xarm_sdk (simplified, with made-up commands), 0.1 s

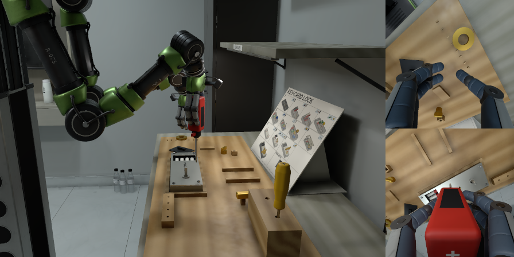R 507 -49 214, 2 -1 -100, -39 -92 0, 35, tips 0 -24 144, 12 29 146, -12 27 146. L 489 317 96, 0 0 -100, 66 75 0, 21, tips 0 20 145, 12 -19 146, -12 -19 146. Base. Camera 439 -1056 465, 5 96 -27, 100 -5 0
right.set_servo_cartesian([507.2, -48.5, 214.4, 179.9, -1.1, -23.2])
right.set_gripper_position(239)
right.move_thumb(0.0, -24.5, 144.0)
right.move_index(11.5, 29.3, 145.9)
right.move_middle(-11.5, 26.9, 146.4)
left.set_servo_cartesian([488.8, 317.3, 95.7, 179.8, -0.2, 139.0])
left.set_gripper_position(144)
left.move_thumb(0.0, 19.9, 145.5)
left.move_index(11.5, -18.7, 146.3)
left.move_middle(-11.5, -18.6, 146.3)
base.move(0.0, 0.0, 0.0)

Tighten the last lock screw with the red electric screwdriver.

right.set_servo_cartesian([506.0, -118.6, 216.8, 179.4, -1.3, -24.3])
right.set_gripper_position(137)
right.move_thumb(0.0, 9.3, 128.4)
right.move_index(11.5, -1.3, 135.1)
right.move_middle(-11.5, -5.3, 133.5)
left.set_servo_cartesian([488.7, 317.7, 95.6, 179.7, -0.2, 139.0])
left.move_thumb(0.0, 20.2, 145.6)
left.move_index(11.5, -18.6, 146.7)
left.move_middle(-11.5, -18.5, 146.7)
base.move(0.0, 0.1, 0.0)
